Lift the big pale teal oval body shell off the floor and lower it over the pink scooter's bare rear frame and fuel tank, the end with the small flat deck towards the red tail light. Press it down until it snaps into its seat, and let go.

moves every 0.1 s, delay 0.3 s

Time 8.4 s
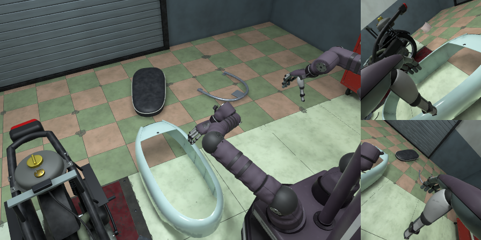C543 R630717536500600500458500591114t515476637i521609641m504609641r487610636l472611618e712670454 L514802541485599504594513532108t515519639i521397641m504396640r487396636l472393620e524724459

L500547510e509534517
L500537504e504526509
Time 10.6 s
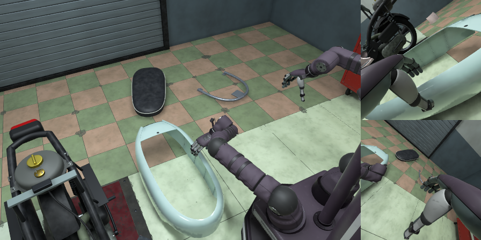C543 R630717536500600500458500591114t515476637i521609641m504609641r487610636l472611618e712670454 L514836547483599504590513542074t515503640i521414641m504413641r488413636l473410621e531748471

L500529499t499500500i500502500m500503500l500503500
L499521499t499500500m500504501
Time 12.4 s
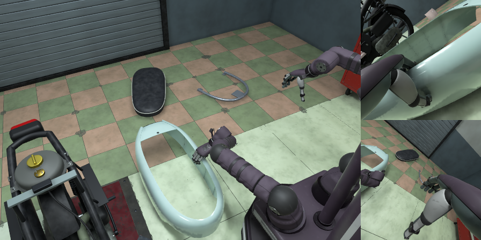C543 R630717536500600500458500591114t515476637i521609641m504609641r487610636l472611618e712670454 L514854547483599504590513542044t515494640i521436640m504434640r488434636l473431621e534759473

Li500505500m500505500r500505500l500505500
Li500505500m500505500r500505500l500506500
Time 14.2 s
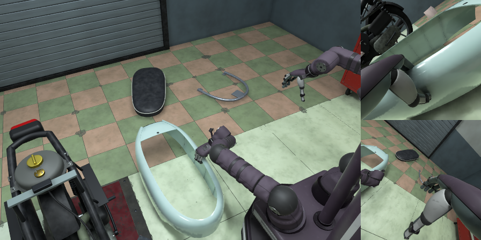C543 R630717536500600500458500591114t515476637i521609641m504609641r487610636l472611618e712670454 L514854547487599505590510542015t515490640i520458638m504461637r487457637l472445620e533758472

L498492497495501507500
L496487496493502508500
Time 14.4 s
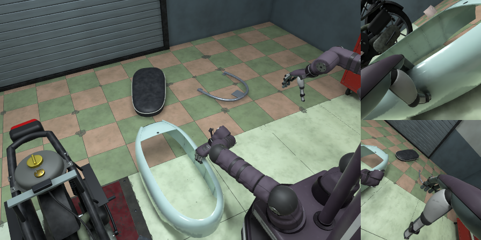C543 R630717536500600500458500591114t515476637i521609641m504609641r487610636l472611618e712670454 L514854547487599505590510542015t515490640i520458639m504462636r487458637l472445620e533758472

L493480495492502510500
L490472495491502511500
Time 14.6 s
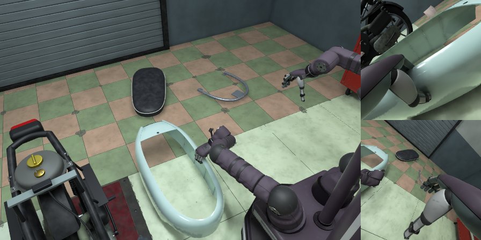C543 R630717536500600500458500591114t515476637i521609641m504609641r487610636l472611618e712670454 L514854547486599504590511542015t515490640i520458639m504462636r488458637l472445620e533758473

L489465495491502512500e505488504
L491459495492502511500
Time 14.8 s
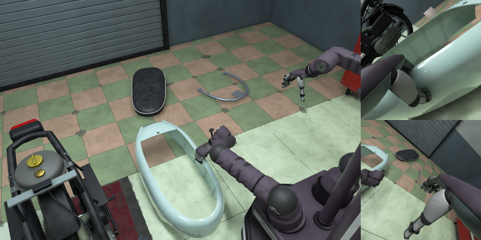C543 R630717536500600500458500591114t515476637i521609641m504609641r487610636l472611618e712670454 L514854546485599501590513540017t516491640i520458639m504462636r488458637l472445620e533757473

L492458495494502510500t499463492r501503498
L492457496495501509500
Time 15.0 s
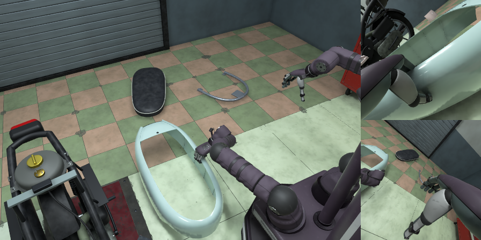C543 R630717536500600500458500591114t515476637i521609641m504609641r487610636l472611618e712670454 L512849545481598498590518539021t516494641i520455640m504462636r488458637l472445620e533755473

L491461495494500509500l501501500
L491464495t500459491i498521491l500502500
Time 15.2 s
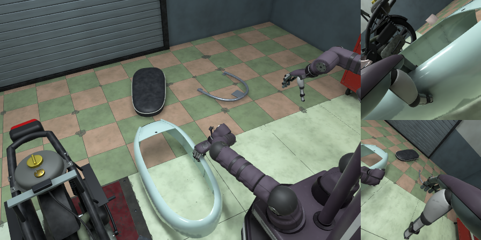C543 R630717536500600500458500591114t515476637i521609641m504609641r487610636l472611618e712671454 L510844544479598496590521538025t517497641i520453640m504462636r488458637l472443620e532751472

L493470496494500511500
L495476497494500511500
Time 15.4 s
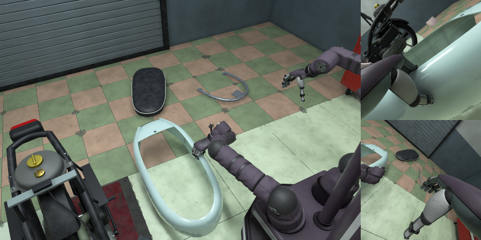C543 R630717536500600500458500591114t515476637i521609641m504609641r487610636l472611618e712671454 L509838543479598497591521537028t517499641i520451641m504462636r488459635l472443621e530746470

L497483498
hold
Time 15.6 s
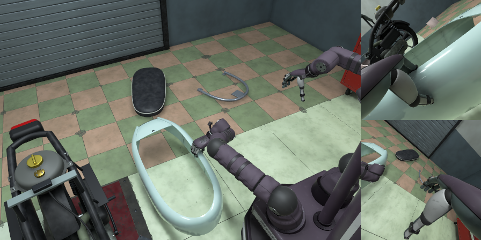C543 R630717536500600500458500591114t515476637i521609641m504609641r487610636l472611618e712671454 L507833542478598496590522537027t517498641i520451641m504462636r488459635l472442621e529743470

hold
hold
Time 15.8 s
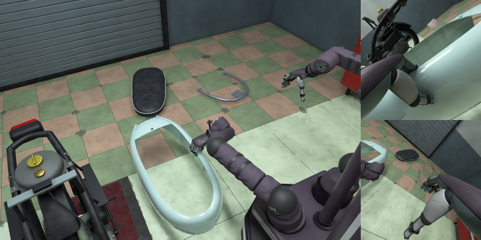C543 R630717536500600500458500591114t515476637i521609641m504609641r487610636l472611618e712671454 L506830542477597496590523537027t519499641i520451641m504462636r488460635l472443621e529742469

L500494499493500511500
Re499499501 L500494499492500513500e509511510
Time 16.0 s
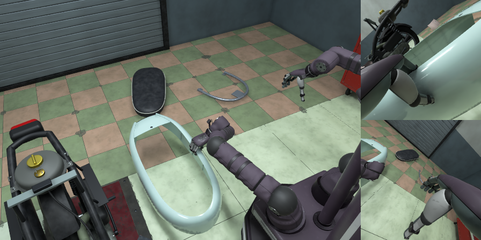C543 R630717536500600500458500591114t515476637i521609641m504609641r487610636l472611618e712671454 L506829542477597496590523537027t519499641i520451641m504462636r488460635l472442621e529741469

L501494499491500514500e508506509
L501494499492499514500e508504508
